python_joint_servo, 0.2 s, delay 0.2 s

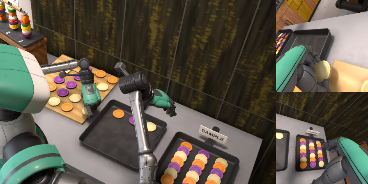R joints 102 52 -61 117 -103 103 -120, 436 -155 396, 0 0 -100, 100 0 0, 96, tips 15 -12 123, 21 106 124, 4 106 125, -13 107 122, -28 104 102. L joints 23 48 -20 101 88 -92 -75, 399 236 53, 2 1 -100, 18 98 1, 31, tips 16 -15 110, 15 -78 111, 6 -45 63, -10 -41 57, -22 -41 52. Torso joints 320. Base. Camera -120 -788 1278, 44 58 -68, 85 -52 10
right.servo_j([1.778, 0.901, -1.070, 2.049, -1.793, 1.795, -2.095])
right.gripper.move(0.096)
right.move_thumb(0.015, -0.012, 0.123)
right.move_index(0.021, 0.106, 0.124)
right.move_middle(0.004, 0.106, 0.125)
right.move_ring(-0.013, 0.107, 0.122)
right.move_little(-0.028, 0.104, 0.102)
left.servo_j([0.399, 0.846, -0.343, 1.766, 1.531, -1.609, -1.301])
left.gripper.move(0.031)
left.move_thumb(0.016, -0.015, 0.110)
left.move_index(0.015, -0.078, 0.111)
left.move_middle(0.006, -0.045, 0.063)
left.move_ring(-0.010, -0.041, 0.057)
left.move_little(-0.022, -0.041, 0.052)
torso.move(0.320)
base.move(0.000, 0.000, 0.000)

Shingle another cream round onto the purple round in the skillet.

right.servo_j([1.778, 0.902, -1.070, 2.049, -1.793, 1.794, -2.096])
left.servo_j([0.575, 0.653, -0.467, 1.680, 1.280, -1.456, -1.048])
left.gripper.move(0.016)
left.move_thumb(0.016, -0.021, 0.109)
left.move_index(0.016, -0.072, 0.110)
left.move_middle(0.006, -0.045, 0.062)
left.move_little(-0.022, -0.042, 0.051)
